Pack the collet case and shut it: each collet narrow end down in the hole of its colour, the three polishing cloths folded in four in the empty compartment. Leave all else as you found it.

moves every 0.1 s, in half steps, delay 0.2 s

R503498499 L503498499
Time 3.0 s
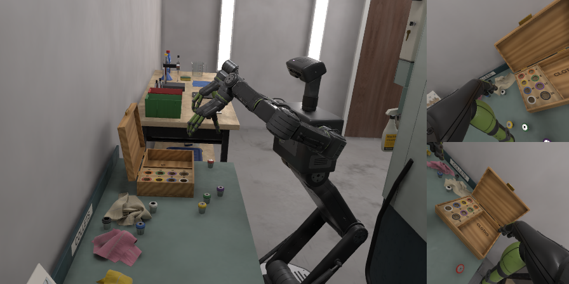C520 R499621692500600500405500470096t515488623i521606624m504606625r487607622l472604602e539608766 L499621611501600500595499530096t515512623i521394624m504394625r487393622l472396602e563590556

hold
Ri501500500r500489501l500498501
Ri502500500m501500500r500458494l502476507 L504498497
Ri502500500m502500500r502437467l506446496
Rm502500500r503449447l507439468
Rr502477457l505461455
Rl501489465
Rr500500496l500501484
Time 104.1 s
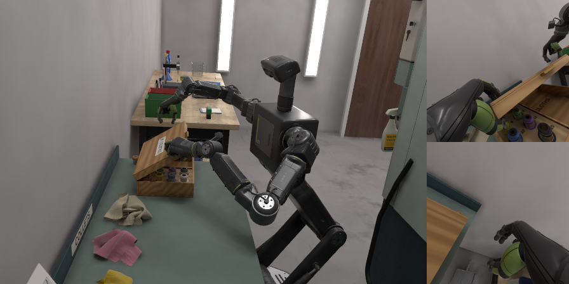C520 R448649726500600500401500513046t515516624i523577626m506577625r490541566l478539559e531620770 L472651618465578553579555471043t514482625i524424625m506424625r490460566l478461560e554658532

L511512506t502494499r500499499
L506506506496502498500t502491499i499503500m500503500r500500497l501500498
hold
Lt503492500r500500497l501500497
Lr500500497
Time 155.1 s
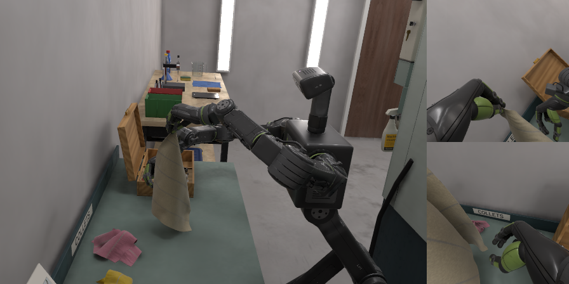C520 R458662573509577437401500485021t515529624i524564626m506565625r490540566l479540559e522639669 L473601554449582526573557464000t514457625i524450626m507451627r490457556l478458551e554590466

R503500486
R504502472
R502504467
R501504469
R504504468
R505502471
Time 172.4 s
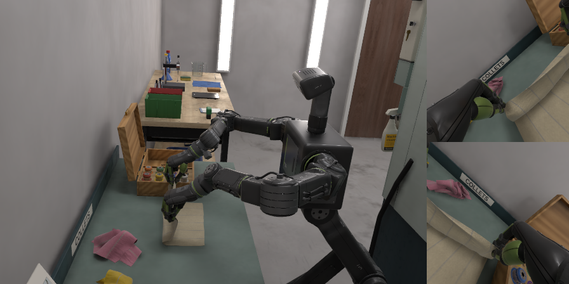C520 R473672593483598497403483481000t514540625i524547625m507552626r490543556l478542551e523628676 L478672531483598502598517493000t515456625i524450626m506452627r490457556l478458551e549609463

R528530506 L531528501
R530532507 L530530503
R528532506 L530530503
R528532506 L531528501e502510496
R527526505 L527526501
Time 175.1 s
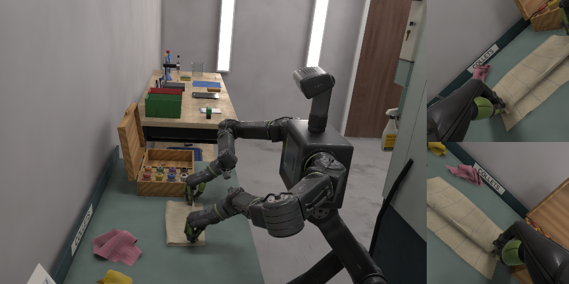C520 R491690594483598497403483480000t514541625i525548625m508552625r490542557l478541552e527639678 L497690532483598502598517493000t515456625i524449626m507450626r490458557l478459552e552620460

R525496504502496488500t500485501i499515500r500500502 L521494502498500483500t498520499i499488498m500485500
R528488504502496483500t500493500i499506499m500504500r500500502l500499502 L522486505498502478500t499510500i499495499m500492500r500500502l500501502
R528480504502496483500t500498500i499501499r500500502l500500502 L522480505498502478500i499499500m500496501l500500502
R519472503503496490500t500501500i500499500r500500502 L514472503500500487500t500499501i500502501r500500502
R510466503502498496500r500500502 L505464503500500496500r500500502
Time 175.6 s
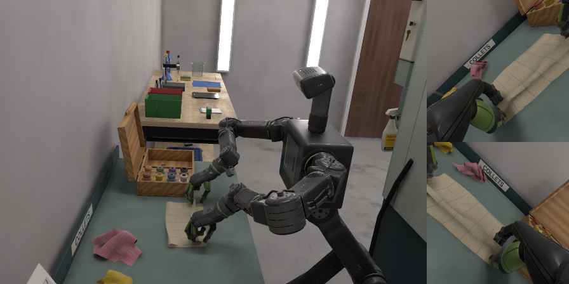C520 R497688596493600499403493478026t515526624i524567625m506567625r490541563l479539559e527636680 L502688532496600501600504492027t515474624i523432625m507432625r490459563l479461559e552615460

R504460502 L501460503m500501500
R503460504 L499460502r500501501e504474502
R503464504 L499462502r500501501
R501466503 L501466503
R501470503 L499472502
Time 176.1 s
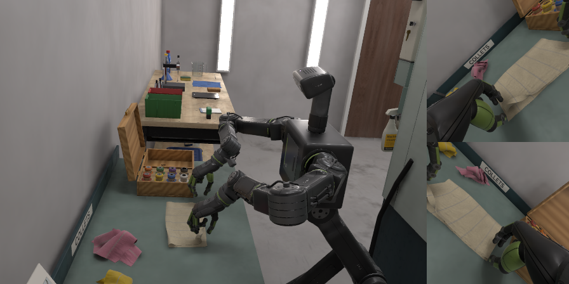C520 R499679597496600500403496477025t515527624i524567625m506567625r490541566l479539560e527630680 L503679532500600500600500492024t515473624i524434626m507434625r490459565l478460560e553609459

R501476503 L499476502
hold
R504496502 L502494501
hold
hold
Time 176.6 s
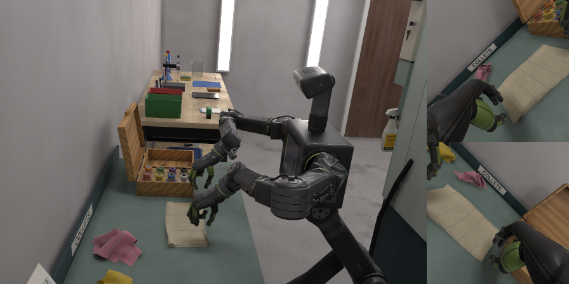C520 R499673597496600500403496477025t515527624i524567625m506567625r490541566l479539560e527628681 L503673532500600500600500492024t515473624i524434626m507434625r490460566l479460560e554607459

R500500500500494500500t500494500i500506500m500506500 L494498511500504500500t500504500i500496500m500496500
R500504500500486500500t500491500i500508500m500509500 L484498521500508500500
R500508500501480498500 L476500532500512500500
R498510499501476498500 L469500540500514500500
R498512499501474498500m500501500 L465500543500516500500
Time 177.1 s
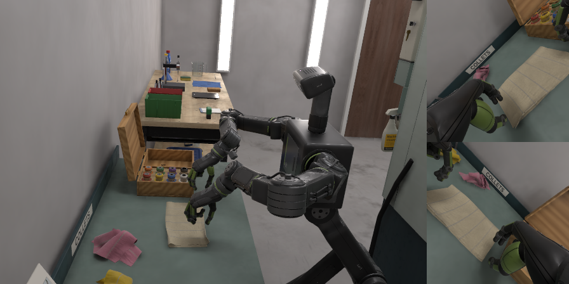C520 R499674597497600500405497468039t515520625i524574625m506575625r490541566l479539560e528628683 L499673536500600500599500487031t515477624i524430626m507430625r490460566l479460560e550607462

R500512500501472498500 L465500544499518502500
R500512500498472499500 L465500544499518502500
R501512498498472499500 L465498544500518500500e467490536
R499512497501472498500 L465498544502518501500
R498512499501472498500 L465500544502518501500
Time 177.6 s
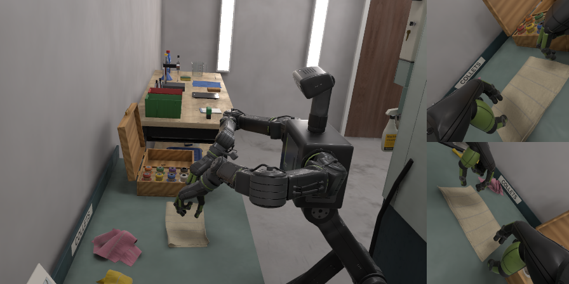C520 R498678596498600500417498444042t515518624i524575625m506576625r490541566l479539560e532629687 L489674548500600500596499471032t515477624i524430626m507430625r490460566l479460560e540605471

R499510497500472500500 L467502544500518500500
R501512498500472500500e504492505 L469504545500518500500
R501518498501474498500e503496504 L467508548501520503500
R498522499500478500500 L466510554501524503500
R499524497500482500500 L469514558500526500500
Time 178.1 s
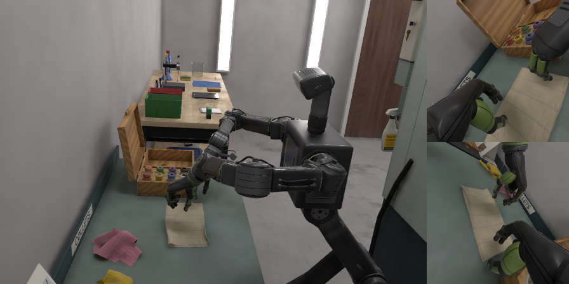C520 R497683596500600501434500425042t515518624i524575625m506576625r490541566l479539560e533629689 L480676561500600500589500454032t515477624i524430626m507430625r490460566l479460560e532606482

R501524498500484500500 L472518555500526500500
R501520498500486500500 L477516547502522501500
R503516499500488500500 L484510534501516503500
R504510497 L490506522499510502500
R501504498500496500500 L495502513500506500500
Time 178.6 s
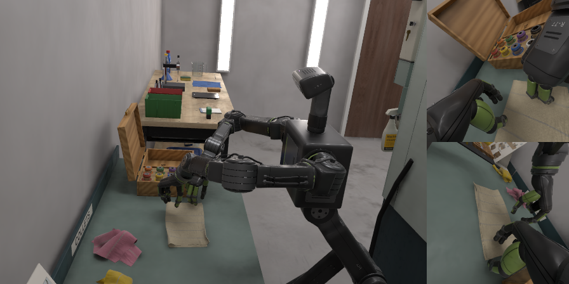C520 R497689596500600500446500416042t515518624i524575625m506576625r490541566l479539560e533631688 L472680575500600500577500436032t515477624i524430626m507430625r490460566l479460560e525610494

R501500498
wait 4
R504498497
hold
hold
hold
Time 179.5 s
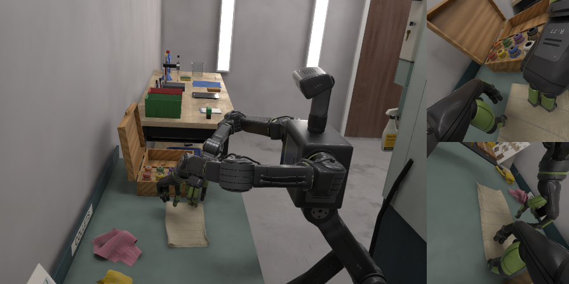C520 R497690596500600500448500415042t515518624i524575625m506576625r490541566l479539560e533631688 L471681577500600500575500434032t515477624i524430626m507430625r490460566l479460560e524610495

R501502498
R501506498
R503510499
R503510499
R501506498
R501504498
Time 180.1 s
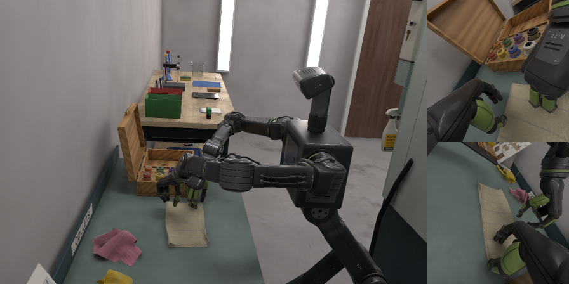C520 R497692596500600500448500415042t515518624i524575625m506576625r490541566l479539560e533632688 L471681577500600500575500434032t515477624i524430626m507430625r490460566l479460560e524610495

Ri500501500
hold
hold
R504504502494500503500i499502501m500501501
R504504502486500508500i499503501
Ri500501500
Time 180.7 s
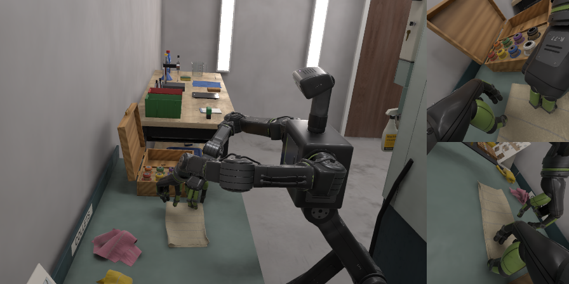C520 R497692595499600499448499415041t515518624i524574625m506575625r490541566l479539560e533633688 L471681577500600500575500434032t515477624i524430626m507430625r490460566l479460560e524610495

hold
hold
R501508498t500505500i500495500m500494500
R500508496t500505500
R498508495t500505500i500495500m500494499
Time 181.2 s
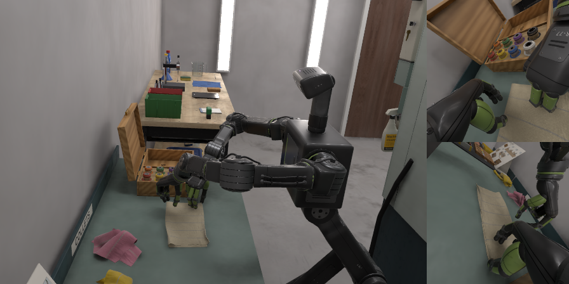C520 R497692595496600494448493415042t515518624i524575625m506575626r490541566l479539560e536634690 L471681577500600500575500434032t515477624i524430626m507430625r490460566l479460560e524611495

R497508494i500495500m500494500
R498508492t500505500i500495500m500495500
R499508493t500505500i500495500m500495500
R499508493t500501500i500495500m500494500
R498508495i500495500m500495500
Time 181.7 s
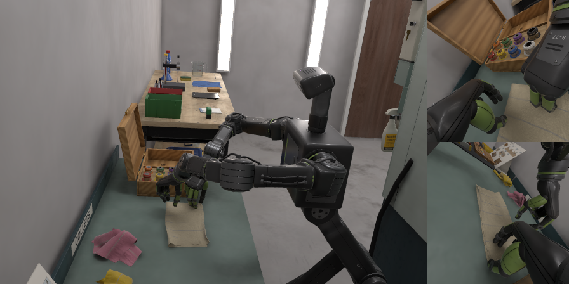C520 R496692594496600494448493415032t515519625i524566625m506565625r490541566l479539560e535634689 L471681577500600500575500434032t515477624i524430626m507430625r490460566l479460560e524611495

R498506495i500495500m500495500
R498506495i500495500m500494500
R498506495i500495500m500494500
R499506493i500495500m500494500
R499506493i500494500m500494500
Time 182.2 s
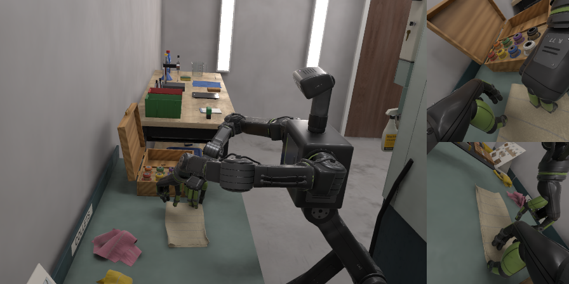C520 R495692593496600494448493415028t515516625i524559626m506558626r490541566l479539560e534634688 L471681577500600500575500434032t515477624i524430626m507430625r490460566l479460560e524611495

R498506495i500494500m500494500
R498506495i500494500m500494500
Ri500494499
Rt501511499i499496499m500497498
Rt502524496i497491497m499492495r500500498l500500498
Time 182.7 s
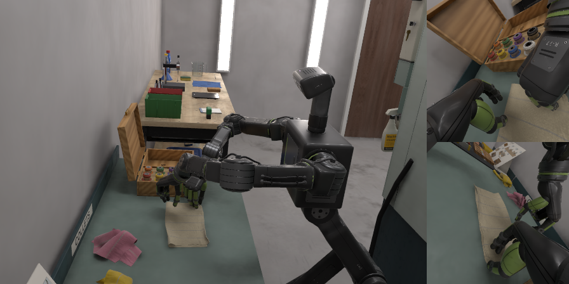C520 R495692592496600494448493415019t515516625i524550626m506548626r490541566l479539560e533634687 L471681577500600500575500434032t515477624i524430626m507430625r490460566l479460560e524610495

Rt503535490i496487494m498487492r500500497l501500497
Rt503533488i496486493m498487492
Rt503525490i496488493r500500497l501501497
Rt503524491i496488494r500500497
Rl500500498
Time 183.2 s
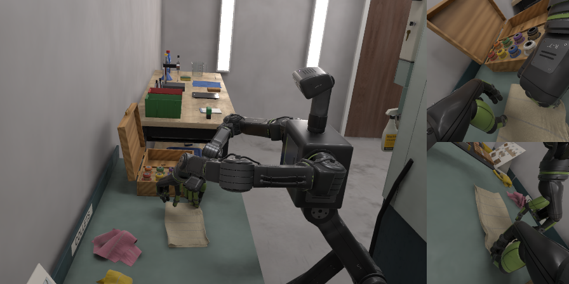C520 R494693591496600494448493415000t515534622i522544623m505541622r490540563l479539557e533635687 L471681577500600500575500434032t515477624i524430626m507430625r490460566l479460560e524610495

Rt503524490r500500497l500500498
Rt503526489l500500498
R503500499497500501500r500501497l500501498
R504494500494500503500l500501498
R506490501489500508500
R505488503485502510500r499501499l500501498
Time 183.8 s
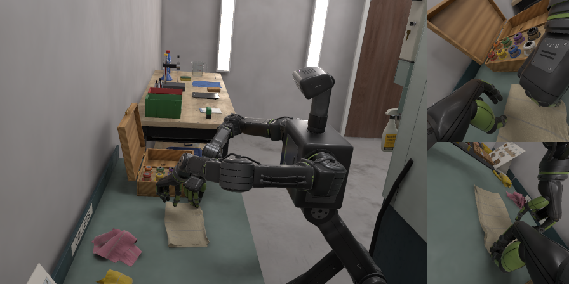C520 R494693592495600492448491415000t516535622i523543623m505542622r491541558l479540553e534635688 L471681577500600500575500434032t515477624i524430626m507430625r490460566l479460560e524610495

R506488506482506513500
R506490506480506512500r499501499
R506492506480504512500r500501499
R505492503485504510500
R504494500492504507500
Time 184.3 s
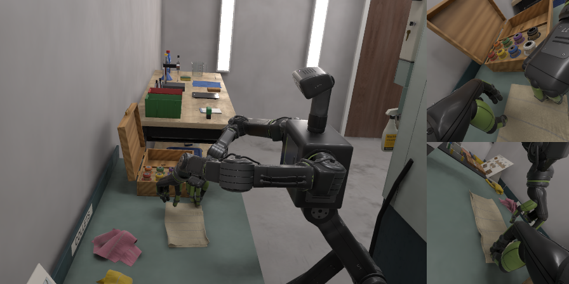C520 R495690592485596477447473420000t516535622i523543623m505542622r490542556l478542551e542639695 L471681577500600500575500434032t515477624i524430626m507430625r490460566l479460560e524610495

R503496499496502503500
hold
R501498498
hold
hold
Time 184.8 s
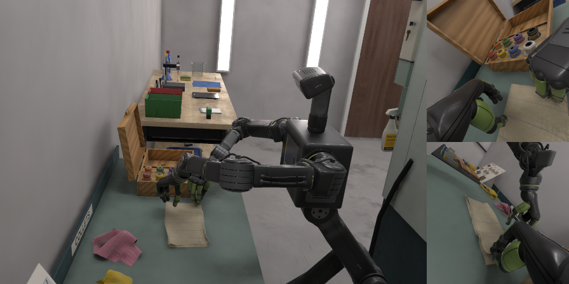C520 R495689593480594472447466422000t516535622i523543623m505542622r490543556l478542551e544641696 L471681577500600500575500434032t515477624i524430626m507430625r490460566l479460560e524610495

R502500496506498497500
R502500496514498492500
R503500495517496489500
R501502494517496489500
R503502495520496488500
R503500495520496488500
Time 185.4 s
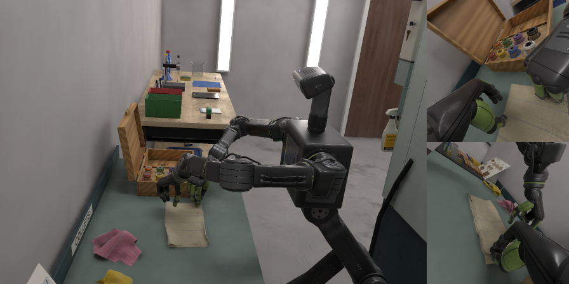C520 R496690593486597480447475419000t516535622i523543623m505542622r490543556l478542551e540638693 L471681577500600500575500434032t515477624i524430626m507430625r490460566l479460560e524610495

R503500495516496491500
R503500495511498492500
R502500496507500495500
hold
hold
